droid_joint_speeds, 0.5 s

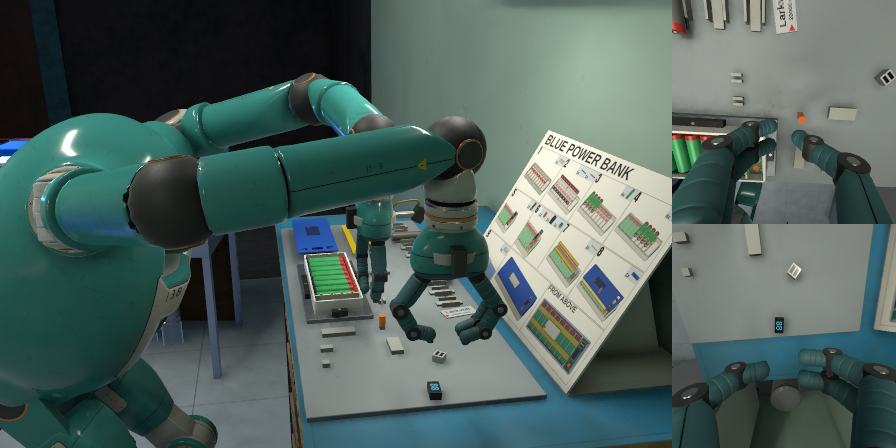R joints 120 77 -83 76 103 -94 16, 589 -358 99, 0 -1 -100, 99 17 0, 26, tips 0 -22 129, 12 21 131, -12 20 130. L joints 137 17 -91 63 -66 84 -6, 498 -139 68, -1 0 -100, 20 -98 0, 15, tips 0 17 145, 12 -15 147, -12 -16 147. Torso joints 374. Base. Camera 512 -1047 481, -7 94 -32, 100 7 -2

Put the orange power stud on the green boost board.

[0.00, 0.00, 0.00, -0.01, 0.00, 0.00, -0.03, 0.79, 0.000, 0.000, 0.000, 0.000, 0.000, 0.000, 0.000, 0.000, 0.000, -0.02, -0.18, 0.00, -0.26, -0.01, 0.03, -0.08, 0.88, 0.000, 0.000, 0.000, 0.000, 0.000, 0.000, 0.000, 0.000, 0.000, 0.000, 0.000, 0.000, 0.000]
